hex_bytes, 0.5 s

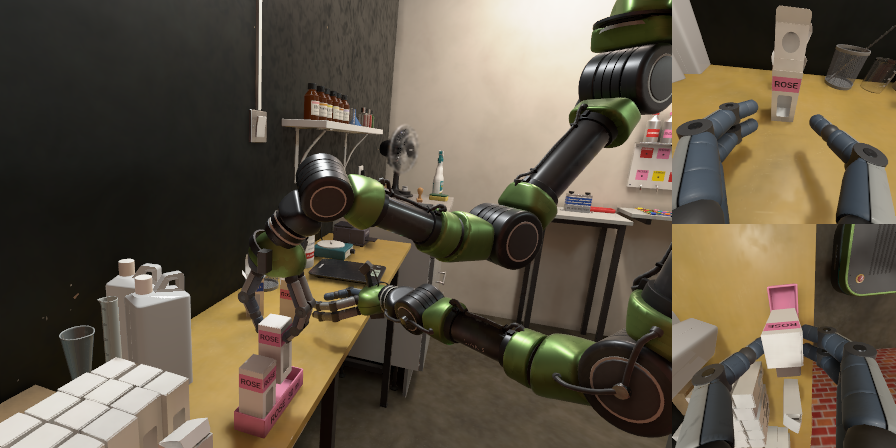R -80 292 568, 0 100 0, 95 0 -32, 34, tips 0 -26 145, 12 25 147, -12 25 147. L -8 359 819, -92 26 31, 32 0 95, 57, tips 0 37 145, 12 -36 146, -12 -37 146. Base. Camera 422, 1 21 98, 100 -5 0

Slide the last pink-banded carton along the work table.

807800800800800800D7F80080080080080080080080080080E7FF86E8008008008BE800800800800800800800800800800800800
